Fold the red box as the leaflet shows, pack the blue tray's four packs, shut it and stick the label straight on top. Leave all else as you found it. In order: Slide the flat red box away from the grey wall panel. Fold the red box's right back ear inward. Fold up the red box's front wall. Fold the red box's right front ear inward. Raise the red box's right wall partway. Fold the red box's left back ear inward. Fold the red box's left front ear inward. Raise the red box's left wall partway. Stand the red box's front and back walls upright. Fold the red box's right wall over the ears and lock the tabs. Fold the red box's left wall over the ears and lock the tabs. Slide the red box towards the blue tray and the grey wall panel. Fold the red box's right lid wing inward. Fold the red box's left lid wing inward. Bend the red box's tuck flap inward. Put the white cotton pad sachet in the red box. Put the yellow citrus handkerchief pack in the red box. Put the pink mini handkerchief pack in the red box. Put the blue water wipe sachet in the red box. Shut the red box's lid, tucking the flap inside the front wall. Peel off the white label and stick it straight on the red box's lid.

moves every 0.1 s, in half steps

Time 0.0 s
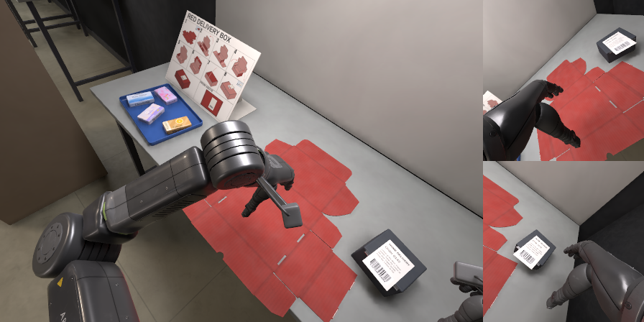C551 R606608262500600500578500563096t515488623i521606624m504606625r487607622l472604602e626586182 L526604310500600500422500437096t515512623i521394624m504394625r487393622l472396602e445601280

R501498498 L501498498
R499492498e506456494 L501492498e506506502
R499478498e512396481 L499478498e514506502
R501466496e510358474 L499466496e520500504
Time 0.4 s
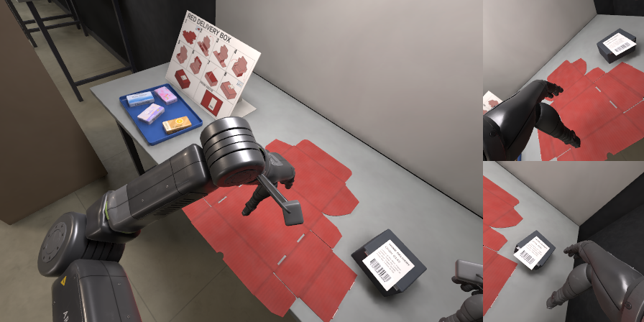C551 R606605262500600500578500563096t515488623i521606624m504606625r487607622l472604602e627578181 L526602310500600500422500437096t515512623i521394624m504394625r487393622l472396602e447601280

R501468496e501368477 L501468496e518496501
R501484496e494408486 Le515504500
Re495450494
hold
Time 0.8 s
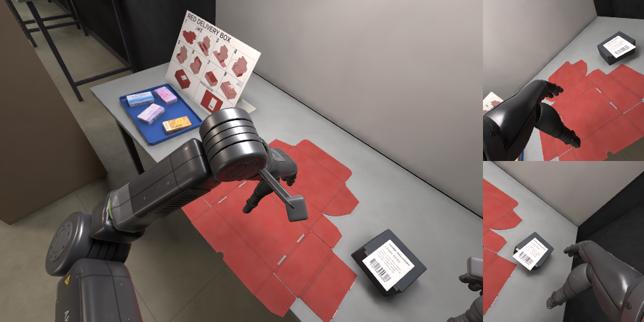C551 R606603262500600500578500563096t515488623i521606624m504606625r487607622l472604602e627558177 L526600310500600500422500437096t515512623i521394624m504394625r487393622l472396602e449601280

hold
hold
hold
B499501500
B498506501
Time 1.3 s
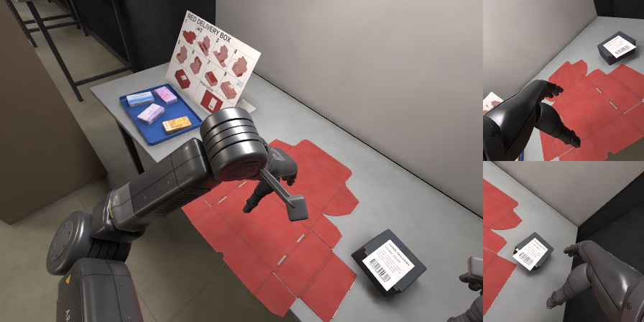C551 R606603262500600500578500563096t515488623i521606624m504606625r487607622l472604602e627558177 L526599310500600500422500437096t515512623i521394624m504394625r487393622l472396602e449601280

B495513502
B492521503
B489528504
B486535506
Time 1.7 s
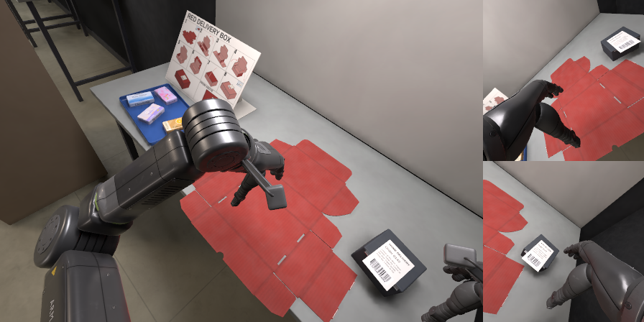C551 R599603267500600500577500563096t515488623i521606624m504606625r487607622l472604602e619558183 L518599314500600500423500437096t515512623i521394624m504394625r487393622l472396602e441601284

B484541507
B482546507
R501498498 B480551507
B478555508
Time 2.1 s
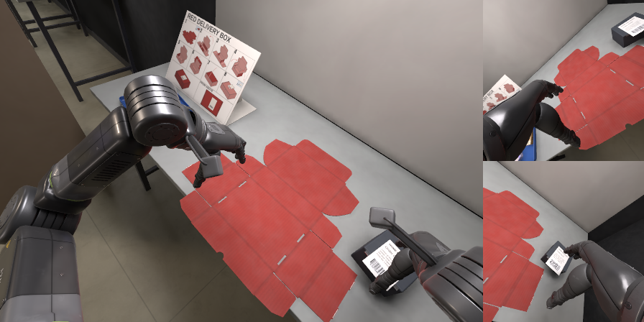C551 R578603279500600500576500565096t515488623i521606624m504606625r487607622l472604602e601558195 L497600324500600500424500435096t515512623i521394624m504394625r487393622l472396602e421601292

B477557509
B476559509
B477560509
B477560509
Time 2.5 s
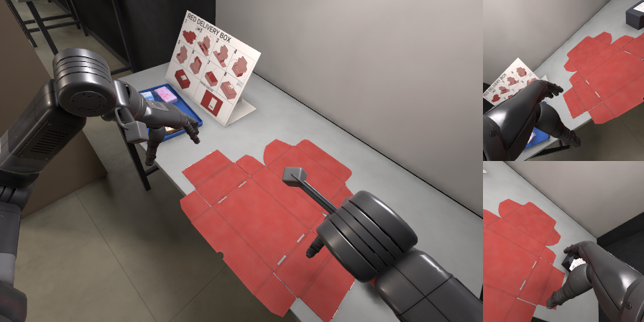C551 R552603293500600500574500567096t515488623i521606624m504606625r487607622l472604602e577558209 L469600336500600500426500433096t515512623i521394624m504394625r487393622l472396602e394601303

B477560509
B477558509
B478554508
B479551508
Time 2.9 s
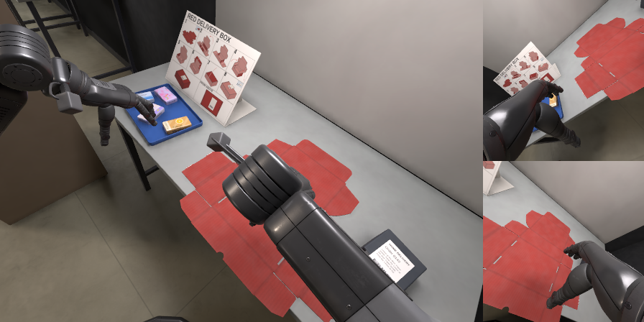C551 R526603307500600500573500569096t515488623i521606624m504606625r487607622l472604602e553558224 L442600348500600500427500431096t515512623i521394624m504394625r487393622l472396602e368601312

B482546507
B484541506
B487535505
B489528504
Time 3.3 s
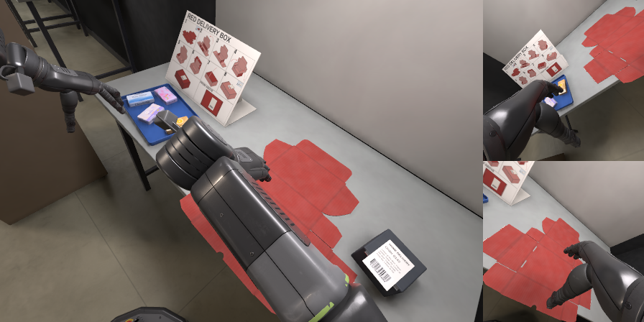C551 R506603316500600500571500570096t515488623i521606624m504606625r487607622l472604602e536558233 L422600356500600500429500430096t515512623i521394624m504394625r487393622l472396602e349601319

B492521503
B494514502
hold
hold
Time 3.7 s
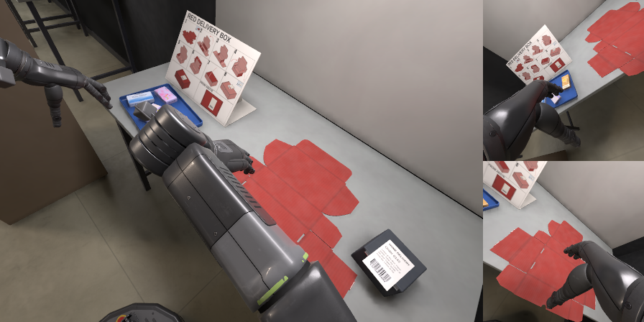C551 R499603320500600500571500571096t515488623i521606624m504606625r487607622l472604602e529558237 L414600358500600500429500430096t515512623i521394624m504394625r487393622l472396602e342600321

hold
hold
hold
hold
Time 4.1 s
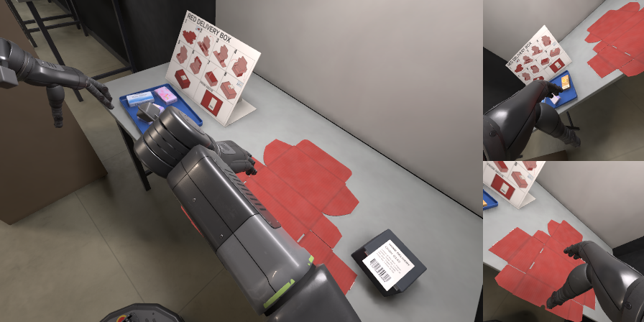C551 R500603319500600500571500571096t515488623i521606624m504606625r487607622l472604602e529558237 L415599358500600500429500430096t515512623i521394624m504394625r487393622l472396602e342601321

hold
hold
hold
hold
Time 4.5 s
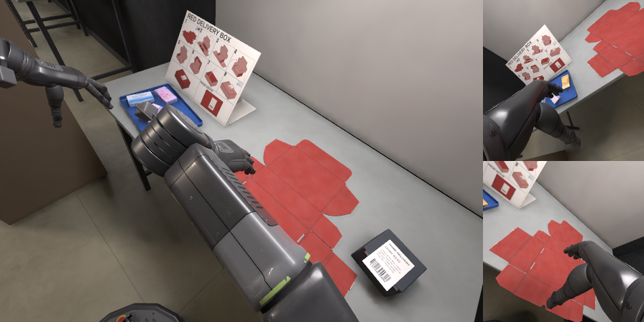C551 R500603320500600500571500571096t515488623i521606624m504606625r487607622l472604602e529558237 L415600358500600500429500429096t515512623i521394624m504394625r487393622l472396602e342601321

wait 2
R499498498
R494500500502502507500
R485504502504504514500e499502502
R475508505505506525500e499502502
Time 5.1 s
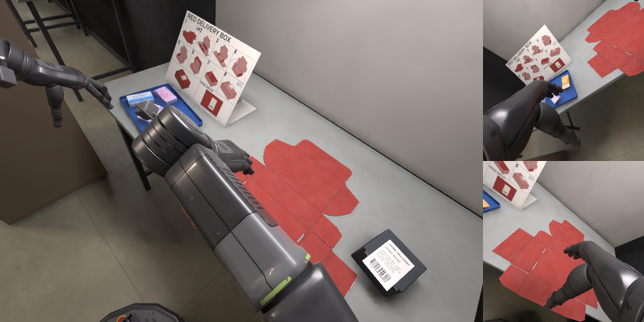C551 R498603320496600501572502570096t515488623i521606624m504606625r487607622l472604602e529559237 L415600358500600500429500429096t515512623i521394624m504394625r487393622l472396602e342601321

R467508507507508533500e503500497
R457508510508512542500e502502499
R448506511509516553500e506504495
R441502515509522561500e506506495
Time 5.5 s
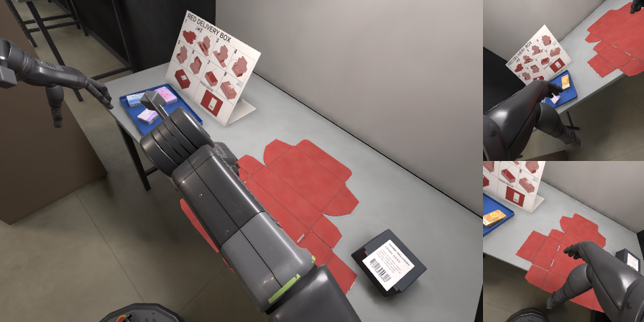C551 R489605323470595507574518565096t515488623i521606624m504606625r487607622l472604602e530559236 L415600358500600500429500430096t515512623i521394624m504394625r487393622l472396602e342601321

R433492519508528571500e506508495
R428480522506534581500e506506495
R430466525504538589500e509510492
R435454528501544599500e508510494
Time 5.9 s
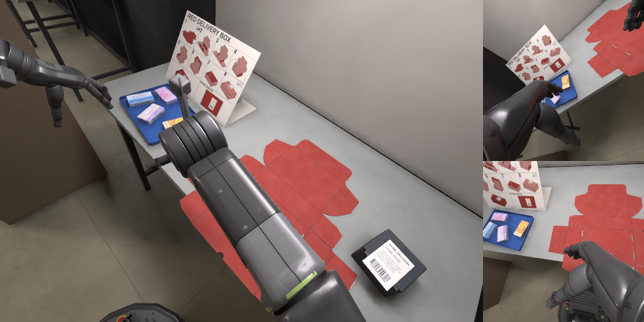C551 R474601328429567523567554551096t515488623i521606624m504606625r487607622l472604602e531560235 L415599358500600500429500429096t515512623i521394624m504394625r487393622l472396602e342601321

R442442532495550605500e508514494
R451440537487554611500e505514497
R459446540480554613500e502516501
R468460543473554615500e498522506
